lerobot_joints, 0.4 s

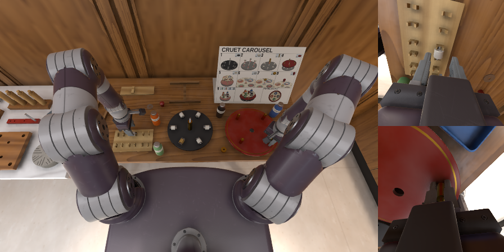R joints 35 44 27 102 -2 7 11, 339 -388 51, 0 -1 -100, -70 -71 0, 16. L joints 16 36 39 91 1 14 75, 400 286 61, -1 0 -100, 100 3 -1, 41. Torso joints 782. Base. Head 0 62. Camera 7 -1 839, 47 0 -88, 0 -100 0
{"right_j1.pos": 35.5, "right_j2.pos": 43.7, "right_j3.pos": 27.3, "right_j4.pos": 101.8, "right_j5.pos": -2.3, "right_j6.pos": 7.0, "right_j7.pos": 11.4, "right_grip.pos": 17, "left_j1.pos": 16.3, "left_j2.pos": 36.3, "left_j3.pos": 39.1, "left_j4.pos": 91.1, "left_j5.pos": 0.9, "left_j6.pos": 13.8, "left_j7.pos": 74.7, "left_grip.pos": 43, "t1.pos": 782.3, "forward.pos": 0.0, "left.pos": 0.0, "turn_left.pos": 0.0, "pan.pos": -0.1, "tilt.pos": 62.0}

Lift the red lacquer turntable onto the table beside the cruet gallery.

{"right_j1.pos": 36.4, "right_j2.pos": 45.7, "right_j3.pos": 29.7, "right_j4.pos": 98.4, "right_j5.pos": 13.1, "right_j6.pos": 5.9, "right_j7.pos": -5.0, "right_grip.pos": 8, "left_j1.pos": 16.3, "left_j2.pos": 36.3, "left_j3.pos": 39.1, "left_j4.pos": 91.1, "left_j5.pos": 0.9, "left_j6.pos": 13.8, "left_j7.pos": 74.6, "left_grip.pos": 43, "t1.pos": 782.5, "forward.pos": 0.0, "left.pos": -0.1, "turn_left.pos": 0.0, "pan.pos": -0.1, "tilt.pos": 62.0}
